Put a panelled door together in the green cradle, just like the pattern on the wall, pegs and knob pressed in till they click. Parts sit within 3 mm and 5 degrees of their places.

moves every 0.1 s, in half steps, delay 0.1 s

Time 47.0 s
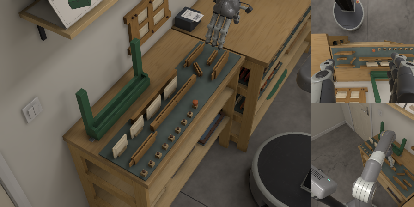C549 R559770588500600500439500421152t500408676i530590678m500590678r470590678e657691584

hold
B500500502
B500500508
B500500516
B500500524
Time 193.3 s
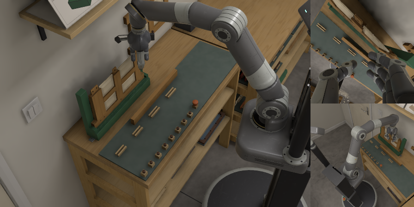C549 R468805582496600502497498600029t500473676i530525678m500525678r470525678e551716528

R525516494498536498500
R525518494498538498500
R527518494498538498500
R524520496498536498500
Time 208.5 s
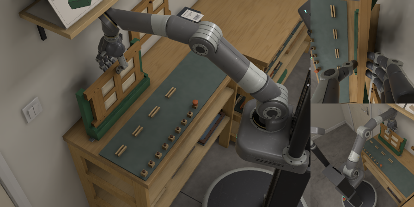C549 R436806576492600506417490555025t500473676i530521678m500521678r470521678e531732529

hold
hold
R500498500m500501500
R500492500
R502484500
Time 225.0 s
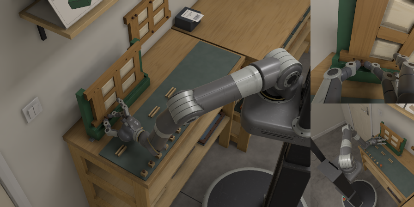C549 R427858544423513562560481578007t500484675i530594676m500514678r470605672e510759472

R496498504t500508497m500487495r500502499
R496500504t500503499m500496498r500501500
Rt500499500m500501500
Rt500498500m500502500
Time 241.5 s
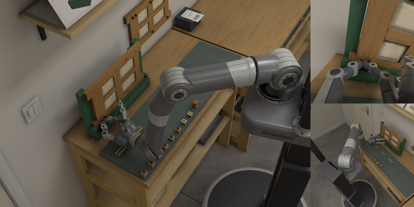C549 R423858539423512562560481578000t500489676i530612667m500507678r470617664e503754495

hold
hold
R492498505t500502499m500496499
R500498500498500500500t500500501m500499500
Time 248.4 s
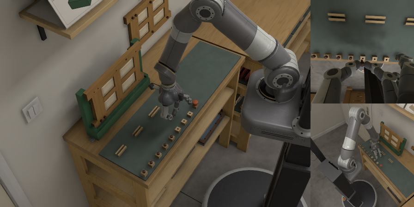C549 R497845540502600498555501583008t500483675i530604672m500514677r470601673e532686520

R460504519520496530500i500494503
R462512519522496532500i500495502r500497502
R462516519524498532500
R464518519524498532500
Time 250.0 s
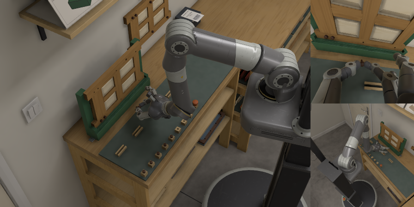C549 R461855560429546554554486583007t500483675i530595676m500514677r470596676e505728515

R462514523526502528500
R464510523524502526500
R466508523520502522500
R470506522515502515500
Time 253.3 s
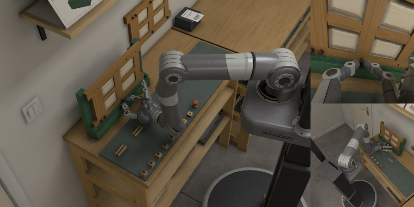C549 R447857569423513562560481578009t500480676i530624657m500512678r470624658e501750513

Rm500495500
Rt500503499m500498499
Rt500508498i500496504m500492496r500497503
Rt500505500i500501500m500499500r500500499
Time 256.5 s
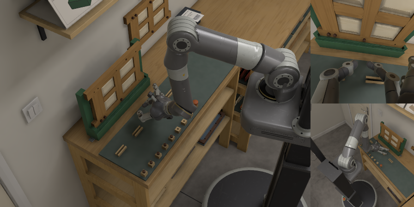C549 R469854553436562546552491585024t500475676i530624657m500522678r470624657e512712518

R541484463472500470500
R541484463472500470500
R541482463474502470500
R539482463474502468500
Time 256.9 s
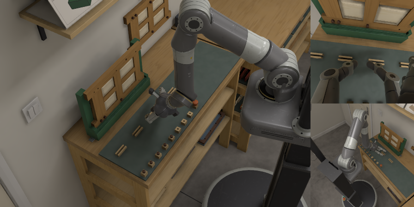C549 R478851545452581533552496585023t500475676i530624657m500522678r470625657e523696521

R539484461474502468500
R539486461474502468500
R537488461474502468500
R537492461476502468500
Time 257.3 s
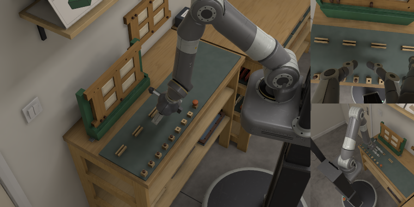C549 R488848536473595517553500585023t500475676i530624657m500522678r470625657e531687517

R535498459476502468500
R531506462477504466500
R527518468479504466500
R520530475480502470500e464536493
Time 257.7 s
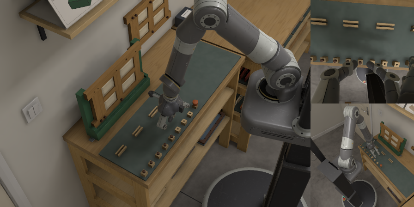C549 R495849527497600502555501583023t500475676i530624657m500522678r470625657e529688508

R515538483484502475500e459544511
R509538491487502481500e463542511
R504534494493500489500
R500524496496500496500
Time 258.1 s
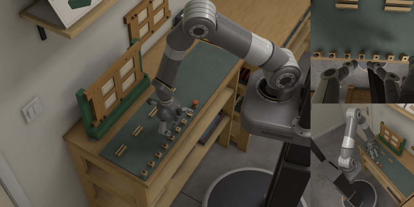C549 R498857525511599493556500583023t500475676i530624657m500522678r470625657e521697509

R500514500498500498500
R500506502
hold
hold
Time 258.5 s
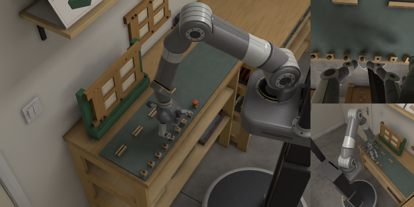C549 R498859525512599492556500583023t500475676i530624657m500522678r470625657e520699510

R500504500
R500510502
R500518502
R500522500
R500520500
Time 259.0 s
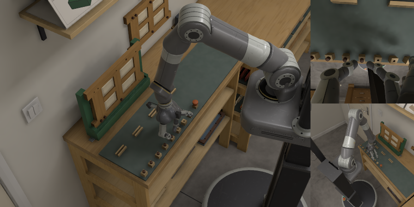C549 R498862525512599492556500583023t500475676i530624657m500522678r470625657e518702511

R500516500
R500510500
hold
hold
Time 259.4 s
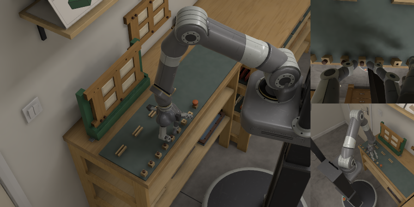C549 R498865525512599492556500583023t500475676i530624657m500522678r470625657e517704512

Rt500505500m500496500
Rt500506500m500495500
Rt500506500m500495500
Rt500506500m500495500
Rt500500499m500495500
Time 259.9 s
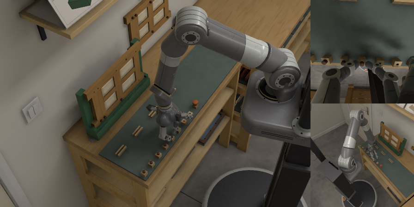C549 R498865525512599492556500583015t500480676i530624657m500518678r470625657e517703512

Rt500504498i500499501m500495498r500499501
Rt500506498i500496504m500493497r500495504
R500500500t500506498i500495505r500494505
R500496500t500506499i500493506m500494498r500493506
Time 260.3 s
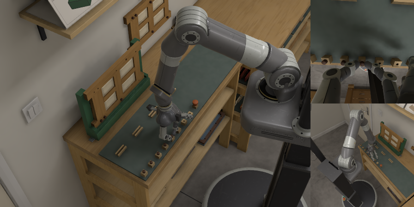C549 R498865525512599492556500583010t500482676i530623659m500515678r470622659e517703512

R500490500i500495504r500495504
R500484500m500493498r500494505
R500482502t500506498i500496503m500491497r500493505
R502480502502500502500i500495504m500489496r500493505
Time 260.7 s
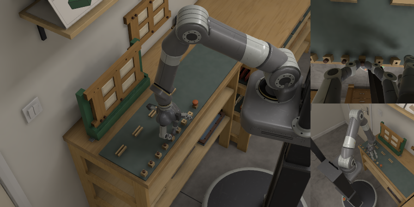C549 R498862525512599492556500583009t500483676i530617664m500515678r470615665e518701511

R502470502506498504500t500507497i500494504m500488495r500494504
R500456504509498509500t500508497i500495503m500487495r500494504
R501444510515498515500
R501440518521498520500t500510496i500494504m500485494r500495503
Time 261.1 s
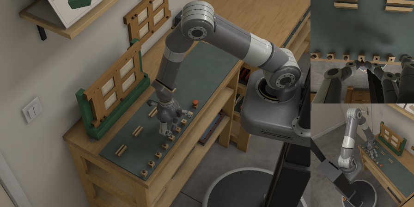C549 R498855526506600497555499583008t500483676i530610668m500515678r470608670e526692507

R498444530524498522500i500492505m500484494r500495503
R495452542526498524500t500511496i500492505m500483493r500495503
R492466554528498526500r500495502
R491478561528498526500i500496502r500496502
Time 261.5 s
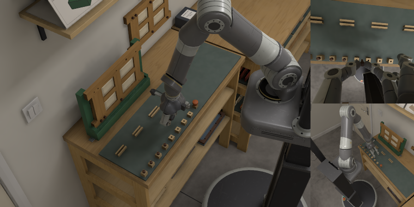C549 R497843534488598515555494584007t500484676i530602673m500514678r470602673e536683502

R491492567528500526500r500496502
R490504571528500528500i500497501r500495502
R488512571528498528500e462530543
R486516571526498528500i500497501e451546534
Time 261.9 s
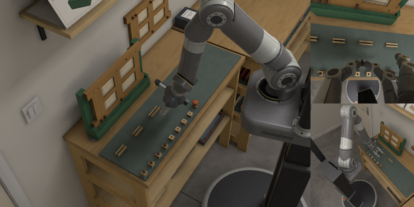C549 R494841549468589534556488582007t500484676i530598675m500514678r470596676e532685510

R485522567526498528500i500497501
R483526567526498530500
R481528567526498530500
R481530567524498530500
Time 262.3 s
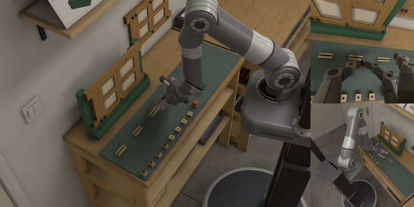C549 R490845565451572548557485581007t500484676i530595676m500514678r470594676e519700516

R479532567524496530500
R479532567526496530500
R477532566526496530500
R473532564526496530500
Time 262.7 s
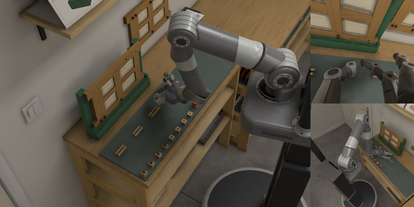C549 R484851579436550558558483580007t500484676i530595676m500514678r470594676e507724523

R469530562526496530500
R465528557524496528500
R464524553520496526500e490600525
R462518545516496521500
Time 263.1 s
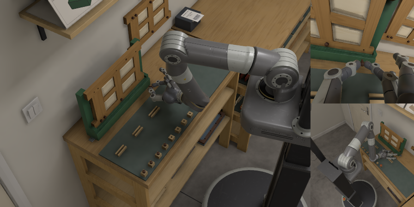C549 R476856592426525562559482578007t500484676i530595676m500514678r470594676e503747529

R467514534513498515500
R474508526507500509500
R483504517
R491502509
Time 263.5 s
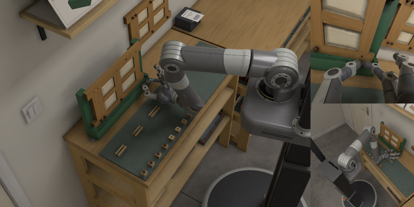C549 R469858599423513562560481578007t500484676i530595676m500514678r470594676e503755532

hold
hold
R500500500
hold
hold
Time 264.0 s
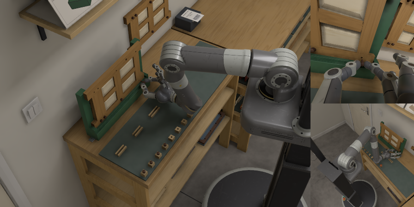C549 R468858600423513562560481578007t500484676i530595676m500514678r470594676e503755532

R498500502
R496500502
R492498503
R490498505
R492498505
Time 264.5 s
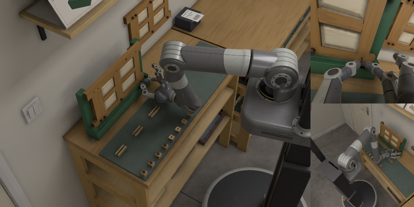C549 R467858600423513562560481578007t500484676i530595676m500514678r470594676e503755532

R492500505
R494500506
R496500504
hold
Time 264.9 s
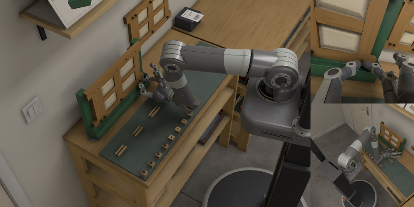C549 R466858601423513562560481578007t500484676i530595676m500514678r470594676e503754533

hold
R496500504
R496500506t500508497m500487495
Rt500503499m500495498
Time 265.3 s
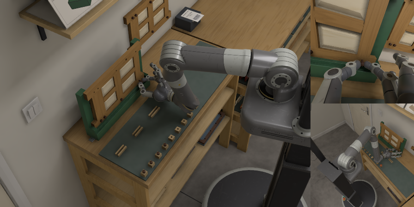C549 R465858602423513562560481578007t500484676i530595676m500514678r470594676e503754533

Rt500499500m500501500
Rt500498500m500502500
Rt500497500m500502500
R498500502
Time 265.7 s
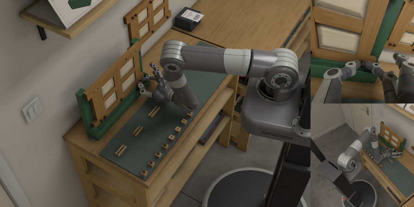C549 R465858602423513562560481578011t500483676i530595676m500517678r470594676e503754533

R500500500
R513500491
R525500482t500503501i500530481m500496500r500530481
R521498488m500495500
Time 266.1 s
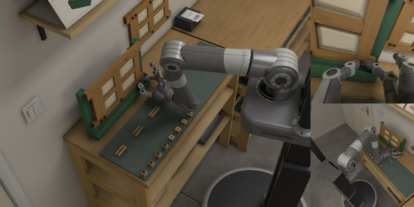C549 R467858601423513562560481578013t500481675i530596676m500518678r470595676e503754533

Rt500505500m500495500
Rt500506500m500495500r500508493
Rt500506500m500495500
Rt500505500m500495500
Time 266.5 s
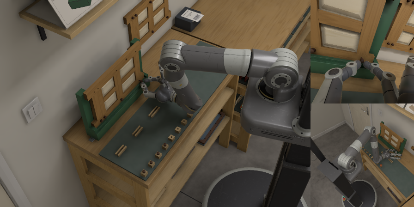C549 R469857600423513562560481578002t500487676i530624658m500512678r470624658e503754533

Rt500502499i500501499m500497499
R498502500t500507497i500499501m500490496r500496503
R496502502i500492506m500490496r500493506
R492500505t500504499i500491507m500495498r500492506
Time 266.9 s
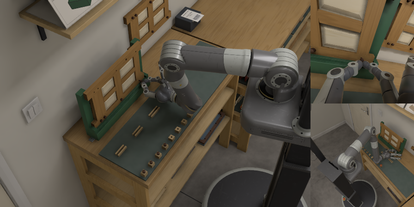C549 R468858600423513562560481578000t500490676i530623659m500509678r470622659e503754533

R487498509t500505498i500495504m500493497r500493506
R483498513i500494504r500493505
R483500513i500496503m500492497
R481500513i500497502
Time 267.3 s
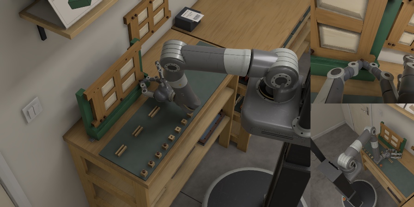C549 R466858601423513562560481578000t500490676i530614666m500509678r470614666e503754533

R479498514
hold
R487498511
hold
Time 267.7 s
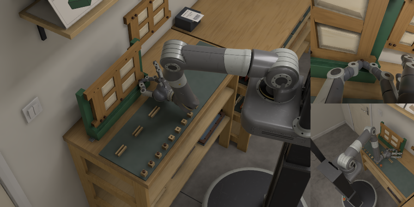C549 R465858602423514562560481578000t500490675i530612667m500509677r470612667e503754533

hold
R494498506t500502499m500496499
R502498500t500501500m500499500
R517498489498500498500t500499500m500502500e499496492
R534496475494500494500t500490500i500506496m500510500r500506496e497482484
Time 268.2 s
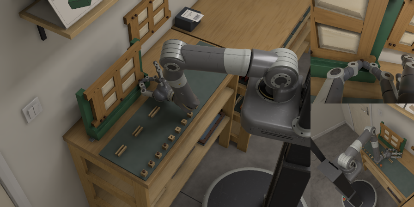C549 R467858601423514562560481578000t500489676i530612667m500510678r470612667e503754533

R549494460489500487500t500486500i500509493m500512500r500509493
R554492450483500483500i500509493r500510492
R553490444480500478500i500507494r500507494
R551488440476502474500r500505496
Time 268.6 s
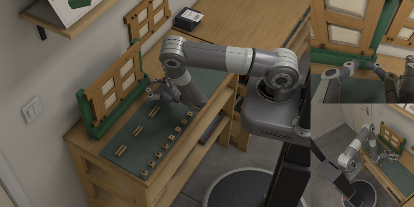C549 R478856591426531560558483580021t500477676i530622659m500521678r470622659e503742528

R547484436474502472500m500501500
R542482431474502472500i500501499
R534482426472502470500i500501499e535392463
R528480424472500470500e543390459
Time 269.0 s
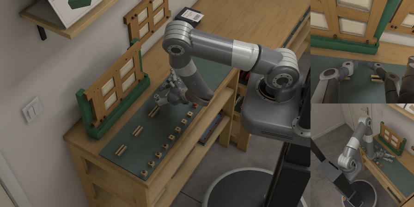C549 R488853576436556553556487582023t500475676i530624657m500522678r470625657e508720522

R524478424474500470500
R520478423474502470500
R514480421472502470500
R510480419472502468500
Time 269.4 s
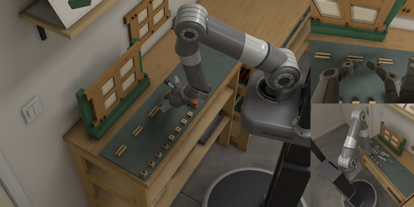C549 R492850561449575542554490583023t500475676i530625657m500522678r470624657e517704516

R504480418474502468500
R500482418474502470500
R496484419472502470500
R492488419472502470500
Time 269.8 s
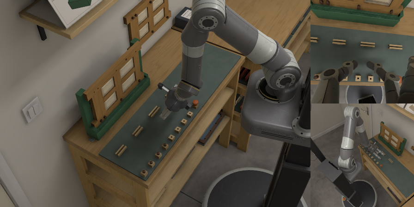C549 R494846541470592525554494584023t500475676i530625657m500522678r470624657e532686508

R490494419472502470500
R488500419474502468500
R486512425474502468500
R483526432474500470500e465532513
